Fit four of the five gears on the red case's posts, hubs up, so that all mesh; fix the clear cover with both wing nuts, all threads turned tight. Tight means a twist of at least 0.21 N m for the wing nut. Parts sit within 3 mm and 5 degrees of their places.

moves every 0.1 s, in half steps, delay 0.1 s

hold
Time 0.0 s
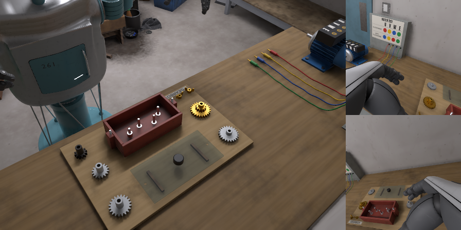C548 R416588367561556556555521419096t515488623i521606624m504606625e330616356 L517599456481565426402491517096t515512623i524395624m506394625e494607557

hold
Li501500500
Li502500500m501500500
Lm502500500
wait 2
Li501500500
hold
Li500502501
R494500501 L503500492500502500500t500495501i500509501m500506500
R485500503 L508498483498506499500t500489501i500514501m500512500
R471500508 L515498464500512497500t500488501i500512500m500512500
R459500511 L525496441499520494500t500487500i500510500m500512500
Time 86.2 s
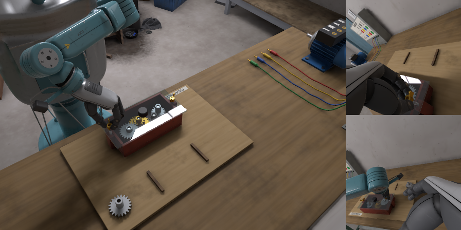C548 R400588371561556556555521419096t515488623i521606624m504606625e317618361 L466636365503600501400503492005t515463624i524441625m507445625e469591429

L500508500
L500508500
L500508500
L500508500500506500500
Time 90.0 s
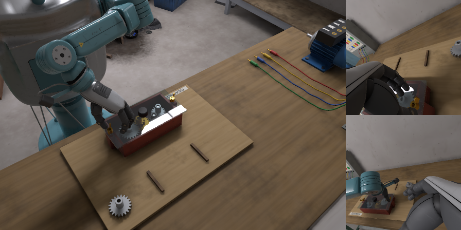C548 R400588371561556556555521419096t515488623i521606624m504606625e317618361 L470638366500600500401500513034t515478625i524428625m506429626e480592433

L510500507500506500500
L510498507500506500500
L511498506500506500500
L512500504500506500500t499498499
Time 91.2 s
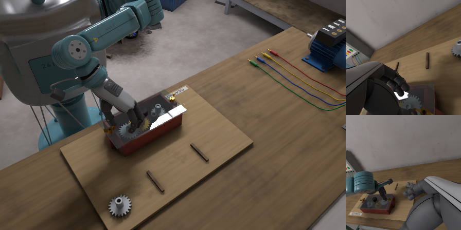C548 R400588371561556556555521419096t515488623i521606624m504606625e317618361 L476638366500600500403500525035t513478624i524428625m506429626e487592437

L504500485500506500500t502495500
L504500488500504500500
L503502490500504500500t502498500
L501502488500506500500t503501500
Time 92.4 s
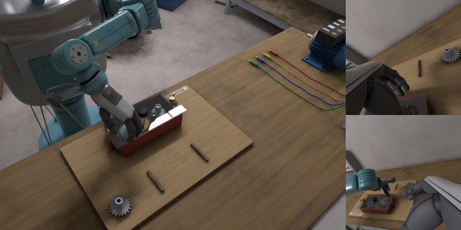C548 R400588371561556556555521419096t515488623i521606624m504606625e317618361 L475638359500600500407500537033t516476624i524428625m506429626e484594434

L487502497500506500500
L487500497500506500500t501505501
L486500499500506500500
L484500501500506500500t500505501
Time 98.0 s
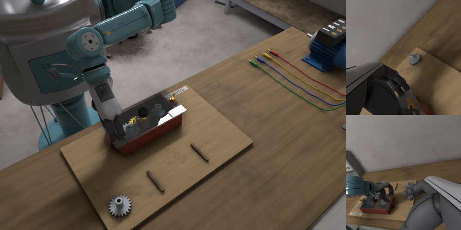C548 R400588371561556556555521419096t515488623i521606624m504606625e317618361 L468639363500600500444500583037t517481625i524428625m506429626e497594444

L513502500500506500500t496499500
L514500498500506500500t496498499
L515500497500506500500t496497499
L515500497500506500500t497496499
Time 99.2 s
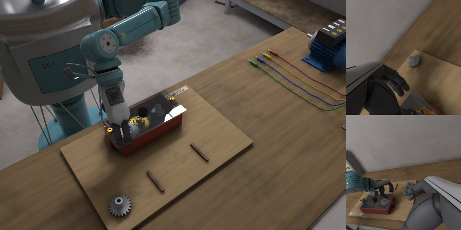C548 R400588371561556556555521419096t515488623i521606624m504606625e317618361 L474639359500600500455499589034t512477624i524428625m506429626e499597445

L493500490500504500500
L491500488500506500500t504498500
L491500488500506500500t504499500
L493500490500504500500t503500500
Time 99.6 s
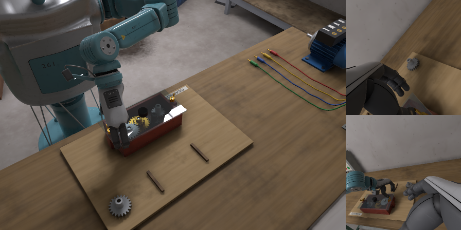C548 R400588371561556556555521419096t515488623i521606624m504606625e317618361 L472639357500600501459499591032t514475624i524428625m506429626e498597443

L490500493500504500500t503500500
L489500494500506500500t503500500e496494499
L488500499500506500500
L488500499498504499500t503501501
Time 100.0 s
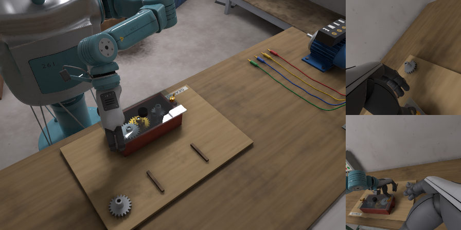C548 R400588371561556556555521419096t515488623i521606624m504606625e317618361 L471639356500600501463499593032t515476624i524428625m506429626e497596442

L486500499500504500500t503502501
L486502499500504500500
L487502500500504500500
L488500503500506500500t504503501
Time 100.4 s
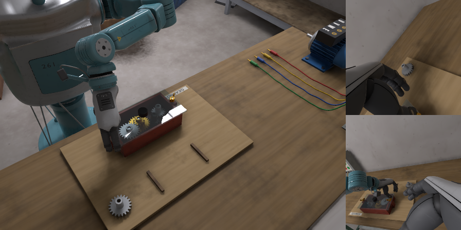C548 R400588371561556556555521419096t515488623i521606624m504606625e317618361 L468639355500600500466500594032t514476624i524428625m506429626e496597442

L488500506500506500500
L491502508500504500500t503504500
L493502510500504500500
L493502510500504500500t502505500
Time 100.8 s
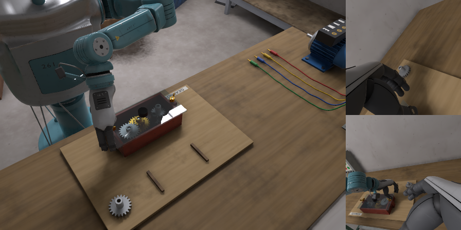C548 R400588371561556556555521419096t515488623i521606624m504606625e317618361 L466639356500600500470500595032t516475624i524428625m506429626e497597442

L491502511502506501500
L494502511502506501500t500506501
L499502512500506500500
L503502512500506500500
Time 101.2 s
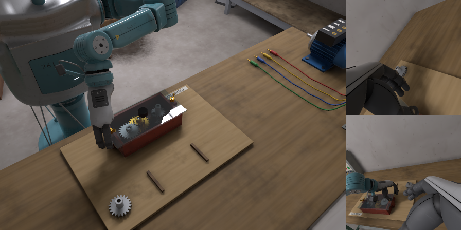C548 R400588371561556556555521419096t515488623i521606624m504606625e317618361 L465639358500600500474499596034t518477624i524428625m506429626e499597444

L503500512500506500500t498505500
L503500512500504500500
L504500511500504500500t497504500
L510500507500504500500t496503500
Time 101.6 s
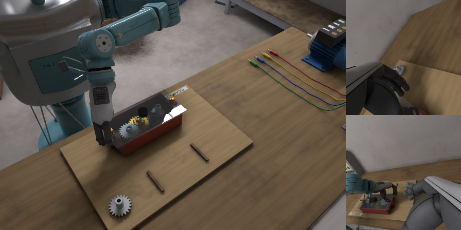C548 R400588371561556556555521419096t515488623i521606624m504606625e317618361 L465639361500600500478500597036t518480624i524428625m506429626e501597446

L512500507500506500500t496502500
L514500505t496501500
L514500505500504500500
L513500503500504500500t496500500
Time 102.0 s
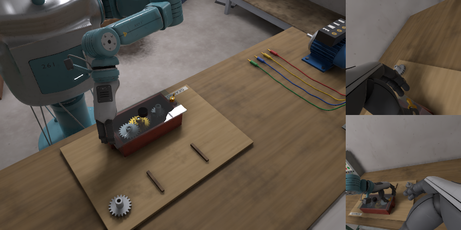C548 R400588371561556556555521419096t515488623i521606624m504606625e317618361 L467639362500600500481500598037t517480624i524428625m506429626e503598447

L513502500t495499500
L512502494t496498500
L510500493t496497500
L510500493
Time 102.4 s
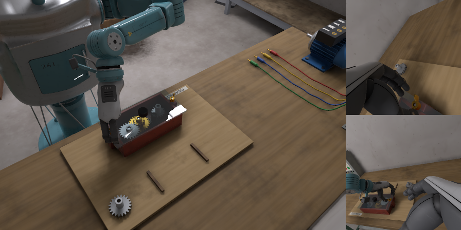C548 R400588371561556556555521419096t515488623i521606624m504606625e317618361 L469639362500600500482500598038t515481625i524428625m506429626e503599448

L510500493t497496499
L509500492t498495499
L506500489t500496499
L501500488t501496499
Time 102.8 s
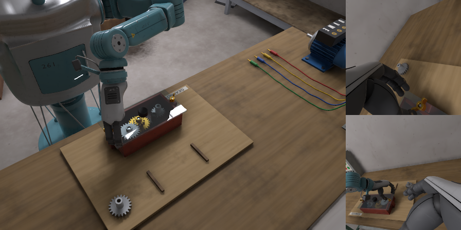C548 R400588371561556556555521419096t515488623i521606624m504606625e317618361 L471639360500600500482500598036t512480625i524428625m506429626e503599447

L500500487t502495500
L498500486t502495500
L500500487t503495500
L496500489
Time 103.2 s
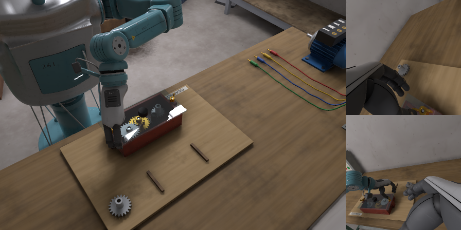C548 R400588371561556556555521419096t515488623i521606624m504606625e317618361 L471639358500600500482500598035t513478625i524428625m506429626e502600445

L493500490t503496499
L490500493
L490500493t503497499
L489500491e489490494
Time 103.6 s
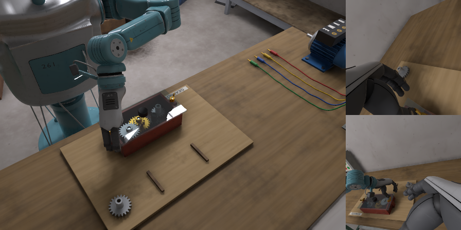C548 R400588371561556556555521419096t515488623i521606624m504606625e317618361 L470639356500600500482500598033t514476624i524428625m506429626e500600444

L488502493t503498500e491492495
L488500499t504499500
L489500501t504500500
L488500503
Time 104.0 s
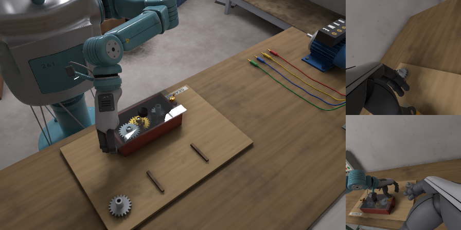C548 R400588371561556556555521419096t515488623i521606624m504606625e317618361 L468639355500600500482500598031t515475624i524428625m506429626e499598443

L488500503t503502501
L488500503
L488500506t503503501
L491502508t503504501
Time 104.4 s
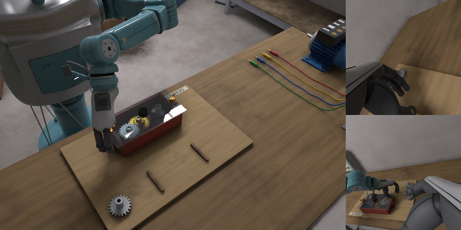C548 R400588371561556556555521419096t515488623i521606624m504606625e317618361 L466639355500600500482500598031t515474624i524428625m506429626e498598443

L494502511
L496502512t502505501
L497502513
L496502515t501506500
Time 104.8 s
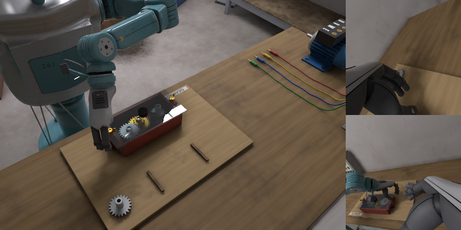C548 R400588371561556556555521419096t515488623i521606624m504606625e317618361 L464639357500600500482500598032t517475624i524428625m506429626e499598444

L499502514t500506500
L503500512t499506500
L507500510
L508500509t497505501
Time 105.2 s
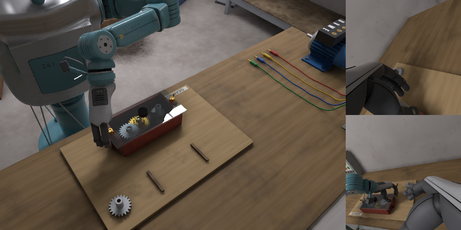C548 R400588371561556556555521419096t515488623i521606624m504606625e317618361 L464639360500600500482500598035t518478624i524428625m506429626e501598445

L508500509
L510502510t496503500
L510502507
L512500504t496501500
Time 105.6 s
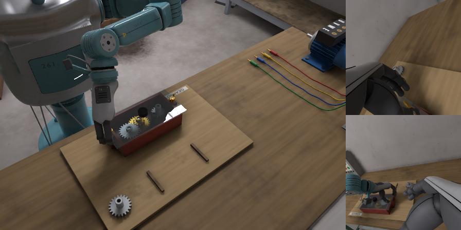C548 R400588371561556556555521419096t515488623i521606624m504606625e317618361 L466639362500600500482500598037t517480625i524428625m506429626e502598447

L514500501t496500500
L514500498t495500500
L514500498t495499500
L516500499t495498499
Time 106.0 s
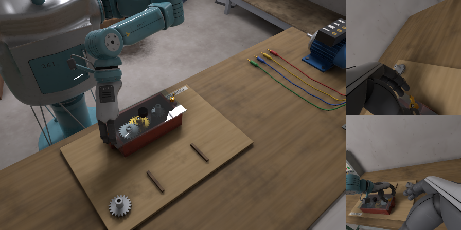C548 R400588371561556556555521419096t515488623i521606624m504606625e317618361 L468639362499600500482500598037t517481625i524428625m506429626e503598448

L515500497t494497499
L513500493
L511500489t493496499
L513500487t493494499
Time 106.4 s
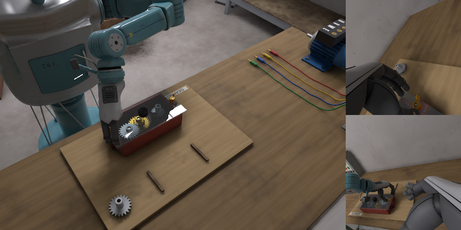C548 R400588371561556556555521419096t515488623i521606624m504606625e317618361 L470639361499600500482499598039t517483625i524428625m506429626e503599448

L502500501500500500500t493492499
L501500506t493489498
Lt494490498
Lt495491498
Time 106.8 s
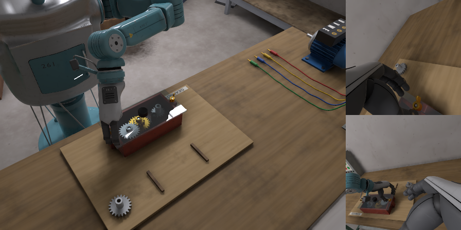C548 R400588371561556556555521419096t515488623i521606624m504606625e317618361 L469639362499600501482499598037t515481625i524428625m506429626e503599448

Lt495491498
hold
Lt496491498
L506500502498504499500t496490498
L503500510497506498500
L500498513497506498500
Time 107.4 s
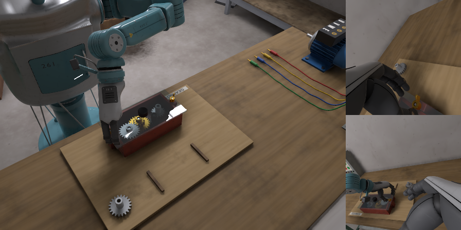C548 R400588371561556556555521419096t515488623i521606624m504606625e317618361 L469640362499600500484500599034t515477624i524428625m506429626e505599449

L500498513500506497500
L500498510
L499500504500502500500t499498500
Lt501501501
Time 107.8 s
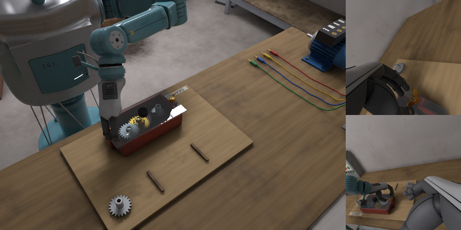C548 R400588371561556556555521419096t515488623i521606624m504606625e317618361 L469639365501600500487500599028t511471623i524428625m506429626e506599450

Lt504505502
Lt504501501i500502500m501502500
L498502499t503496501i500505500m501506500
L496504499t501495500i500505500
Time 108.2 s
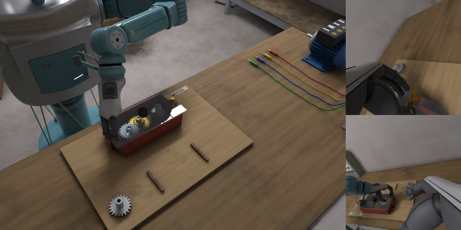C548 R400588371561556556555521419096t515488623i521606624m504606625e317618361 L469640365501600500487501599029t514473624i523429625m506430626e506599450

L496504502t501495500i500505500m500506500
L496504502502502501500t500495500i500505500m500506500
Li500505500m500506500
Lt500496500i500505500m500506500
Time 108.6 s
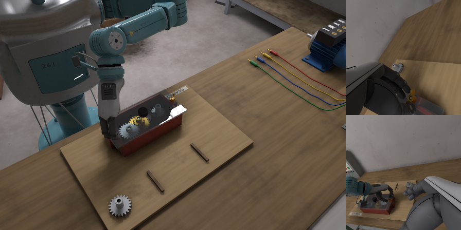C548 R400588371561556556555521419096t515488623i521606624m504606625e317618361 L468640365500600500488500599014t515467625i524437626m507439626e506600450

L500502500t500500499i500505500m500506500
Lt500501500i500505500m500506500
L498502499500510500500i500502500m500506500
L498500499500526500500t500494499i500503499m499502499
